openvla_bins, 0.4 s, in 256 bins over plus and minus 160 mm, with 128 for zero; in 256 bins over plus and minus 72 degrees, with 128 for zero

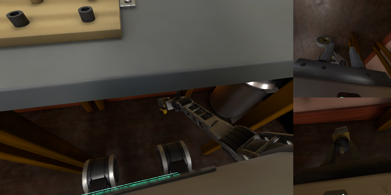R 137 31 832, -19 -1 98, 94 -28 18, 35. L -526 259 160, 17 52 84, -20 -81 55, 45. Base. Head -11 56. Camera 880, 0 -56 -83

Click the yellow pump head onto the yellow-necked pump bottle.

129 135 147 128 134 137 68 128 128 128 128 128 128 104 128 128 128 128 128
